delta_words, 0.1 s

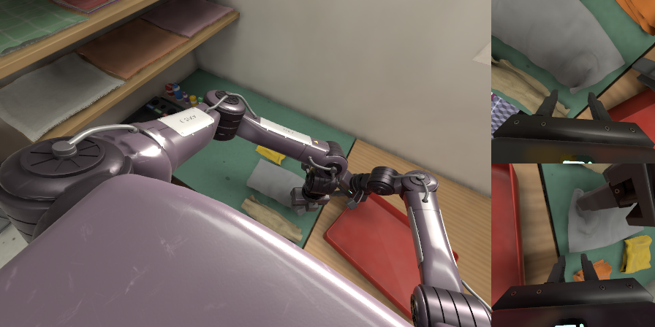R 319 698 292, -33 91 25, -73 -41 54, 30. L 204 696 230, 0 100 0, 100 0 4, 58. Base. Head 35 59. Camera 762, 0 86 51, 100 0 0

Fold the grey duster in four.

R left 6 down 7 away 1 tipnear 1 cw 1 tipright 1 L down 8 tipnear 1 ccw 1 open 26 B500500500
